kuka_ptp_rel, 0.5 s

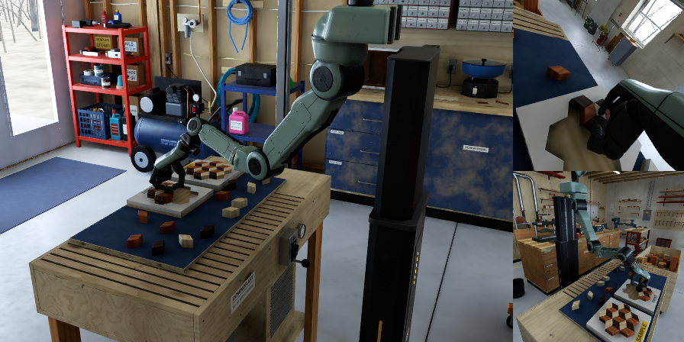R joints 21 34 69 28 -79 -51, 738 -147 66, 0 -2 -100, 87 49 -1, 13, tips 23 34 129, 23 78 131, 8 54 76, -14 52 68. Torso joints 750. Base. Camera -304 1361 827, 39 -85 -36, -91 -41 0

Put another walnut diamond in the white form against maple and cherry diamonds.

PTP_REL {A1 -0.15, A2 0.08, A3 -1.41, A4 0.06, A5 1.25, A6 -0.50}
GRIP(0.0)
